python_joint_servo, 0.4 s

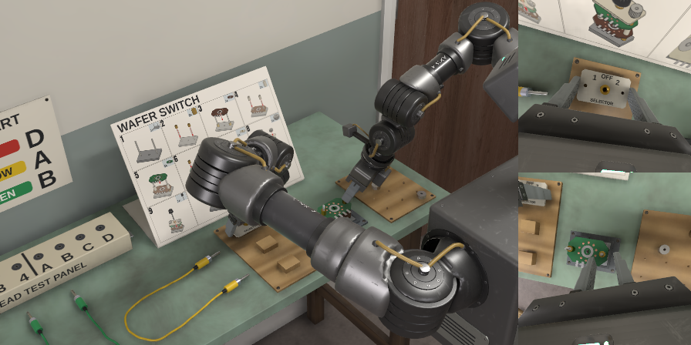R joints 107 10 -111 111 -63 -15 -12, 536 -38 86, 40 15 -91, 37 -93 1, 32. L joints 102 19 -123 90 -52 -15 -19, 661 174 27, 46 0 -89, 0 -100 0, 83. Torso joints 668. Base. Camera -419 842 1120, 67 -44 -60, -58 -81 -6
right.servo_j([1.867, 0.176, -1.935, 1.941, -1.094, -0.269, -0.216])
right.gripper.move(0.032)
left.servo_j([1.777, 0.323, -2.144, 1.576, -0.910, -0.261, -0.326])
left.gripper.move(0.083)
torso.move(0.668)
base.move(0.000, 0.000, 0.000)

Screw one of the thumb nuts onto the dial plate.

right.servo_j([1.884, 0.382, -1.959, 1.948, -0.972, 0.019, -1.012])
left.servo_j([1.801, 0.329, -2.136, 1.590, -0.926, -0.248, -0.318])
left.gripper.move(0.079)
